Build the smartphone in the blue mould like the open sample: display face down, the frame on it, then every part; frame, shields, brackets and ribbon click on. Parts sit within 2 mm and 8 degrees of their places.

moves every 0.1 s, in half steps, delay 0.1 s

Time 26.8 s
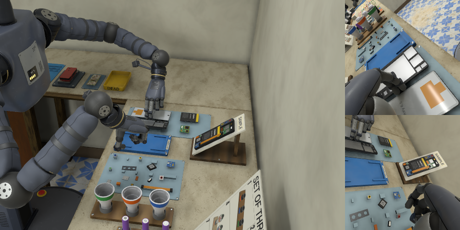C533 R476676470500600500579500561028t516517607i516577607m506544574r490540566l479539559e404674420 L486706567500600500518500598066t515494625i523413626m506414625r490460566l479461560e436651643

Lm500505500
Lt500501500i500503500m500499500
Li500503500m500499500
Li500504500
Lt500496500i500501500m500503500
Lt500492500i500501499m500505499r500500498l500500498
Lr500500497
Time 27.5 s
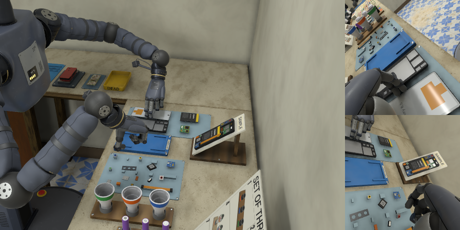C533 R476676470500600500579500561028t516517607i516577607m506544574r490540566l479539559e404674420 L486706567500600500518500598063t515495625i523417626m506417625r490460565l479461559e436651643

Lt500492500i500503500m500504500l500500497
Lt500493500i500504500m500505500r500500497
Lt500492500i500505500m500506500r500500497l501500498
Lt500491499i500505499m500507499r500500497l501499498
Lt500490499i500504500r500500497l501499498
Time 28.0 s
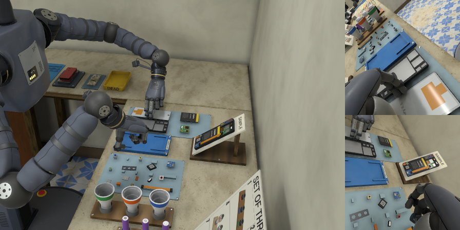C533 R476676470500600500579500561028t516517607i516577607m506544574r490540566l479539559e404674420 L486706567500600500518500598055t515490625i523422625m506419625r490460561l479461555e436651643

L499500502t500489499m500508499l500500498
L500492500t501488499i500504500r500499498l500500498
L500476497t501488499r500499498e506484502
L500460490
L496448463499498502500r499499498l500499499
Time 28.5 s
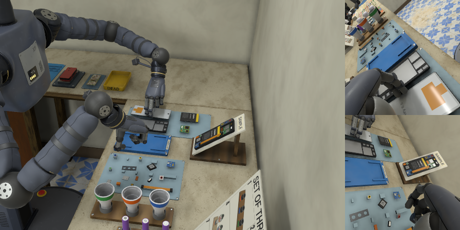C533 R476676470500600500579500561028t516517607i516577607m506544574r490540566l479539559e405675420 L486701566500600500518500598054t515490624i524422625m506419626r491459558l479460553e437648644

L492446433498498503500
L490462406498498503500
L489482387496496502500r500499499l500499499
L487496380495496503500e545512433
L486502382495496503500e543510429
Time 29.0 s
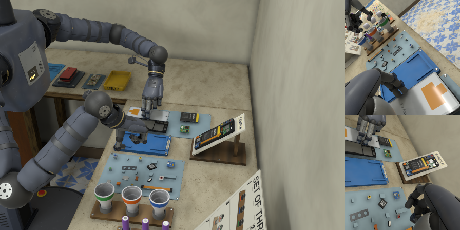C533 R476676470500600500579500561028t516517607i516577607m506544574r490540566l479539559e405674420 L483693540497600497515503599054t515490624i524422625m506419626r490458556l478458551e448649631

L486512388
L486524398497498500500
L492530430
L496534466
L499522492
